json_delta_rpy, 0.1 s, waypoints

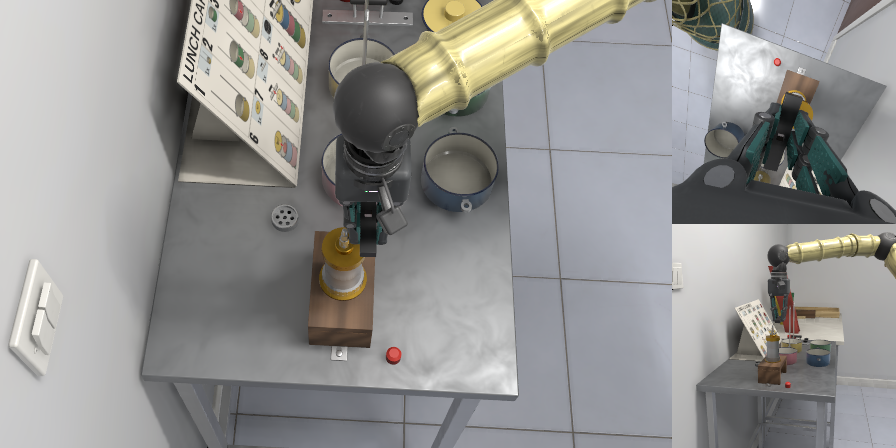R 710 -279 264, -1 0 -100, 100 10 -1, 20. Base. Camera 700 206 1157, 5 -47 -88, -99 -12 1

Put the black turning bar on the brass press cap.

{"arm": {"position": {"x": 23.0, "y": 13.0, "z": 3.2}, "rotation": {"roll": 0.1, "pitch": -0.3, "yaw": -0.8}, "grip": 0.00}, "base": {"forward": -0.7, "left": 0.0, "turn_left": 0.0}}
